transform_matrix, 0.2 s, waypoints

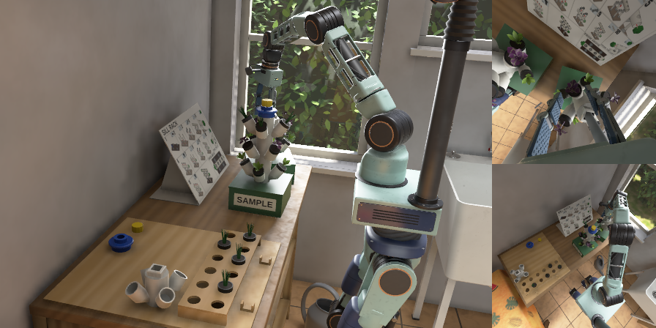R 476 -427 285, 11 -9 -99, 76 -64 15, 54. Base. Camera 131 1395 790, 20 -91 -36, -97 -23 5
matrix: 0.643 0.757 0.113 0.476 0.766 -0.637 -0.091 -0.427 0.003 0.145 -0.989 0.285; gripper: 0.054
base: 0.000 0.000 0.000

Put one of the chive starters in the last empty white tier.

matrix: 0.643 0.757 0.112 0.465 0.765 -0.637 -0.091 -0.425 0.003 0.144 -0.990 0.328
